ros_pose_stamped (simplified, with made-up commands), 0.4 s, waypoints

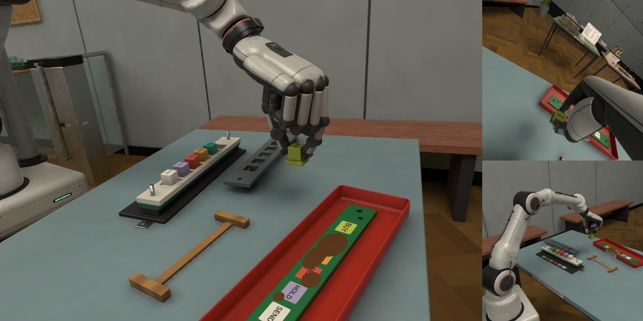R 776 263 971, 1 0 -100, 100 3 1, 8, tips 22 45 176, 22 86 178, 10 62 90, -14 59 80, -31 59 73. Base. Camera 1041 -253 1182, -56 74 -37, 82 57 -9
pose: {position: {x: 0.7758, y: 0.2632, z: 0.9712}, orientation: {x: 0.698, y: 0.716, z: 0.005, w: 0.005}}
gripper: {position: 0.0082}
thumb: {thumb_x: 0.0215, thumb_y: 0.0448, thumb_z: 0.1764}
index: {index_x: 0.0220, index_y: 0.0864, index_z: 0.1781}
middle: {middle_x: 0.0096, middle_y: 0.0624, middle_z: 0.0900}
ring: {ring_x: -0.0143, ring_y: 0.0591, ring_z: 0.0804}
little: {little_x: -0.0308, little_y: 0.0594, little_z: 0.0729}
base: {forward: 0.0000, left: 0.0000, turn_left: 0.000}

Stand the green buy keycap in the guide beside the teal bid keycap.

pose: {position: {x: 0.6815, y: 0.3021, z: 0.9705}, orientation: {x: 0.674, y: 0.738, z: 0.001, w: -0.001}}
gripper: {position: 0.0000}
thumb: {thumb_x: 0.0224, thumb_y: 0.0553, thumb_z: 0.1737}
index: {index_x: 0.0240, index_y: 0.0763, index_z: 0.1751}
middle: {middle_x: 0.0096, middle_y: 0.0634, middle_z: 0.0894}
ring: {ring_x: -0.0142, ring_y: 0.0607, ring_z: 0.0795}
little: {little_x: -0.0302, little_y: 0.0593, little_z: 0.0727}
base: {forward: -0.0001, left: 0.0000, turn_left: 0.000}
